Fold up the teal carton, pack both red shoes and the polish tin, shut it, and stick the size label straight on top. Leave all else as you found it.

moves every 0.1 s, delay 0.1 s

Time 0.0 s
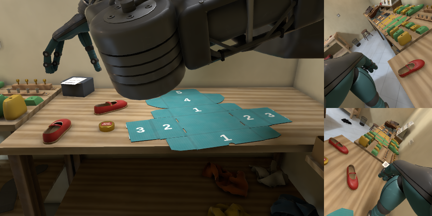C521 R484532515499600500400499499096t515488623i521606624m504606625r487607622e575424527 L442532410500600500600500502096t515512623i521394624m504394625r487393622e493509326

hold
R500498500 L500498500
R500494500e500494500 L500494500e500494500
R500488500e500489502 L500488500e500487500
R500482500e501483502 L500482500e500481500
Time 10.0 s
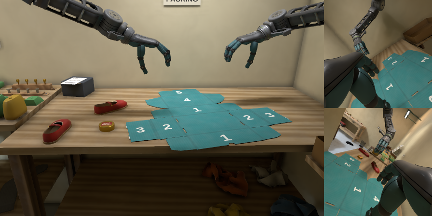C521 R579547499469595497405469491073t515503625i521591625m504591625r488591622e656486429 L495547476531595503405531491073t515497625i521409626m504409625r488409622e391469430

hold
hold
R500502499 L500502499
R500514501 L500514500
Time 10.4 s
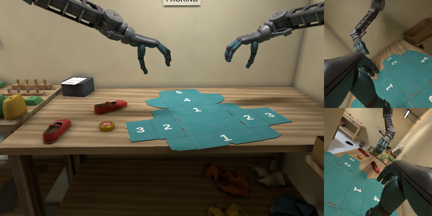C521 R579547499469595497405469491073t515503625i521591625m504591625r488591622e656486430 L495547476531595503405531491073t515497625i521409626m504409625r488409622e391469430

R499528502 L500528500
R499542501499499500500 L501542499500499500500
R499550501 L501549500
R497552500 L502551500
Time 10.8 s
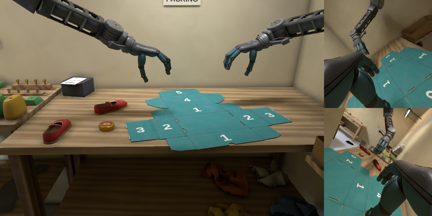C521 R579560500469595496406469490073t515503625i521591625m504591625r488591622e649494431 L495560476531595503405531490073t515497625i521409626m504409625r488409622e395479430

R496548499 L503547500
R496541499 L504541500
R497533499 L504533501e515520502
R498519499 L502519501e509510503
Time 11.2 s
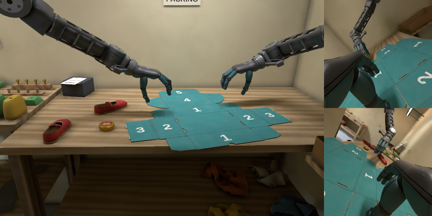C521 R578579500469595496406469490073t515503625i521591625m504591625r488591622e641502433 L496579476531595503406531490073t515497625i521409626m504409625r488409622e403490429

L500506501e503503502
R500500501
hold
hold
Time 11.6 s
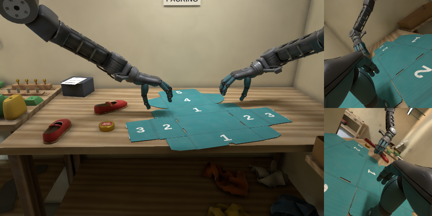C521 R577583500469595496405469490073t515503625i521591625m504591625r488591622e640503433 L497582476531595503406531490073t515497625i521409626m504409625r488409622e404491429

Le503505492
L501500501e507510483
L502500499e510513479
Le511513478
